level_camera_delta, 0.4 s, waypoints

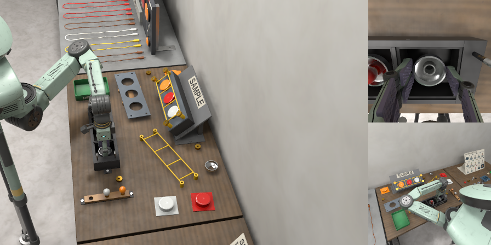R -244 1378 1244, 0 100 0, 22 0 -98, 55. Base. Camera 1423, 4 70 72, 100 -6 0

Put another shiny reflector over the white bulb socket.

R502436486500500500501 B500500500
